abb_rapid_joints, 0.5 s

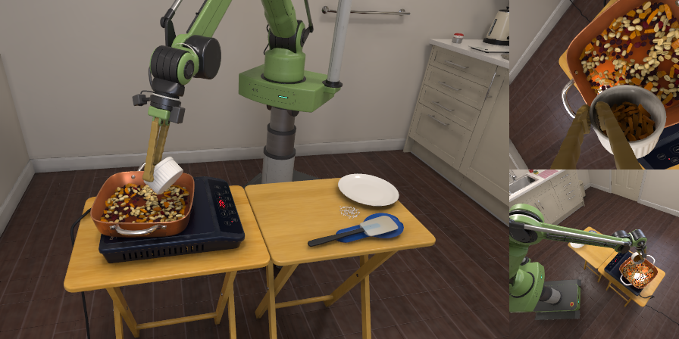R joints -10 50 123 -4 68 -95, 999 147 216, 36 0 -93, -90 -28 -34, 6. Torso joints 232. Camera 1526 728 667, -76 -43 -49, -52 85 5
MoveAbsJ [-9.8,50.4,122.7,-4.2,68.4,-95.5], vmax, fine, tool0;
g_MoveTo 5.6;
Set_torso [231.9];

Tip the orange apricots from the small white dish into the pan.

MoveAbsJ [-3.3,50.5,124.6,17.0,67.7,-102.6], vmax, fine, tool0;
g_MoveTo 0.0;
